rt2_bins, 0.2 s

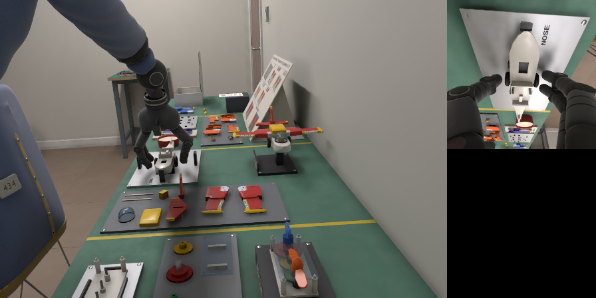R 495 161 38, -2 29 -96, -100 -5 1, 77, tips 0 -50 177, 15 50 178, -15 49 178. Base. Camera 728 -858 398, -6 95 -32, 100 4 -6

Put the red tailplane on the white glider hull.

0 128 128 128 128 128 128 114 128 128 128 128 128 128 128 128 128 128 128 128
